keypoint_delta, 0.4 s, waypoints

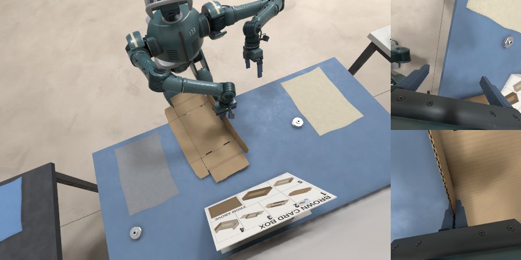R 32 953 512, -13 99 -7, -88 -15 -45, 2. L 205 855 721, 13 92 -36, 34 -38 -86, 110. Base. Camera 1776, -10 90 42, 99 11 0

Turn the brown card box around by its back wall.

R498499490499499499505501507 L500500500 B499500500
